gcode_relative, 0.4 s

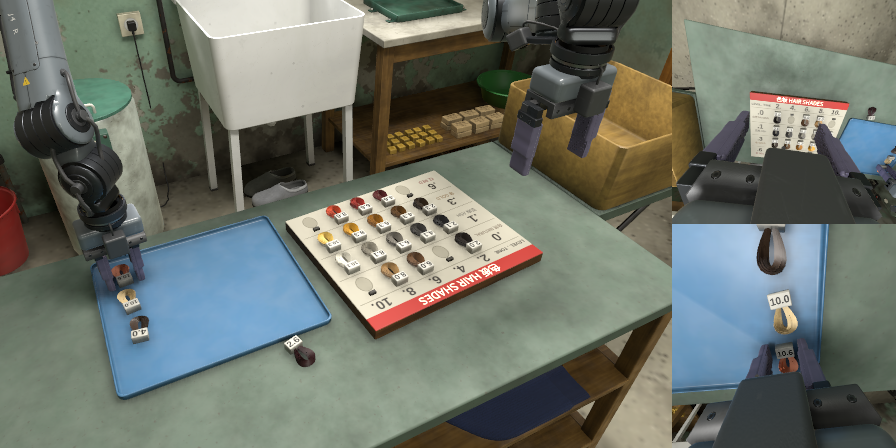R 74 -502 819, 0 -1 -100, 10 -100 0, 38. L 389 62 1082, 0 0 -100, 0 -100 0, 94. Base. Camera 821 -481 1461, -70 35 -62, 45 89 1

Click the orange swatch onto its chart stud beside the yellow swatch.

T1 G91 G1 X0.0 Y0.0 Z0.0 A0.0 B0.0 C0.0 S0.1
